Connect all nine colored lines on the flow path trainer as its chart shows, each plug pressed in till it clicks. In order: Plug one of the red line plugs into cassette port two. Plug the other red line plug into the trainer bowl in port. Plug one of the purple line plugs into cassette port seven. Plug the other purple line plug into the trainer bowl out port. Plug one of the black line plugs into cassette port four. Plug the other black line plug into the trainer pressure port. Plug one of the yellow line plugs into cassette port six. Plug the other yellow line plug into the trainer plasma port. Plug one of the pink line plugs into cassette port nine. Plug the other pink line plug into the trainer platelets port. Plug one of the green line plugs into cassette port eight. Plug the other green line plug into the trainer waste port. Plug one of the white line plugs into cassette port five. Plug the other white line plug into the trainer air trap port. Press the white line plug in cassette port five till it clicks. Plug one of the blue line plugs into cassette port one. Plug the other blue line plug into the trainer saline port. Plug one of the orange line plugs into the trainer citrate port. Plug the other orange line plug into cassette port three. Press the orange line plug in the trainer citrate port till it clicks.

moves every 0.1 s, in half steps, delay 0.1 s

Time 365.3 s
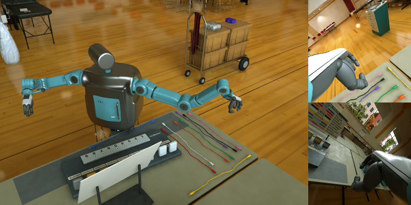C532 R312739587506593464513463408015t517526606i517568608m506543574e296740689 L627736595507598484419497442015t517474607i517432608m506456575e552733615

hold
R500502502500500500500 L500502502500500500500
hold
hold
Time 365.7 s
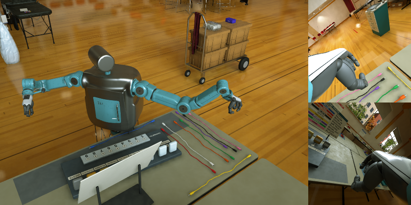C532 R312740588505593464513463408015t517526606i517568608m506543574e296742688 L627737596507598484419497442015t517474607i517432608m506456575e551734613

L493506490
L485514481
L471526462
R500500498 L460536447
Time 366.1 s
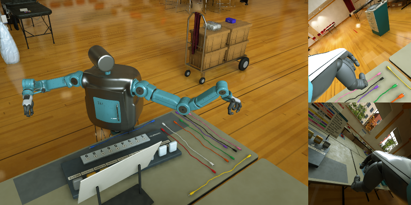C532 R312740588505593464513463408015t517526606i517568608m506543574e296742688 L626739594507598484419497442015t517474607i517432608m506456575e551736612

L449546431
L443552424
L438556420
L438556418
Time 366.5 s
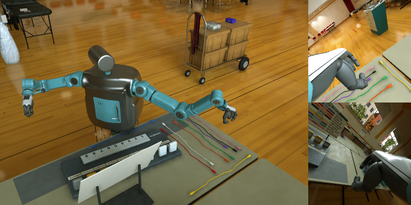C532 R312740588505593464513463408015t517526606i517568608m506543574e296741688 L616748580508598485419497442015t517474607i517432608m506456575e547745609

L440554418498500500500
L440554420
L441556422e468524472
L443558424e468520472
